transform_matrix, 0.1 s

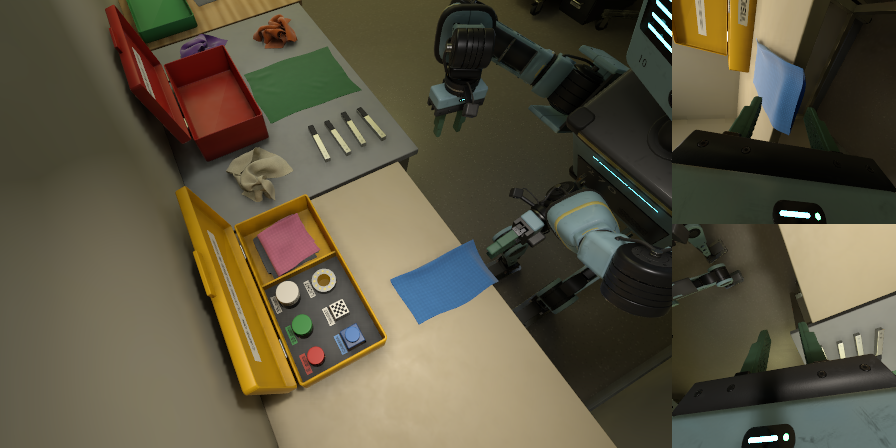R 431 -310 1001, -1 1 -100, 98 -21 -1, 40. L 440 -41 818, 92 2 -40, -40 -4 -92, 60. Base. Camera 928 125 1651, -19 -45 -87, -88 47 -5
right matrix: 0.206 0.979 -0.006 0.431 0.979 -0.206 0.012 -0.310 0.010 -0.008 -1.000 1.001; gripper: 0.040
left matrix: 0.037 -0.400 0.916 0.440 -0.999 -0.044 0.021 -0.041 0.032 -0.915 -0.402 0.818; gripper: 0.060
base: 0.000 0.000 0.000

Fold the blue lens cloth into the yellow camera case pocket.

right matrix: 0.257 0.967 -0.005 0.419 0.966 -0.257 0.012 -0.316 0.010 -0.008 -1.000 1.002
left matrix: 0.019 -0.378 0.925 0.439 -1.000 -0.014 0.015 -0.040 0.008 -0.926 -0.379 0.813
